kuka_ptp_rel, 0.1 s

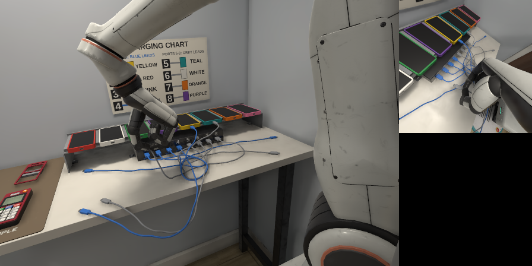R joints -33 5 103 -52 94 98, 519 192 79, 11 25 -96, 10 -97 -24, 0, tips 25 57 155, 27 75 157, 9 64 89, -14 62 79, -31 59 72. Torso joints 310. Base. Camera -71 268 343, 87 -34 -36, -39 -92 -7

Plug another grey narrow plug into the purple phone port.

PTP_REL {A1 3.13, A2 0.23, A3 -0.38, A4 0.57, A5 0.03, A6 -0.93}
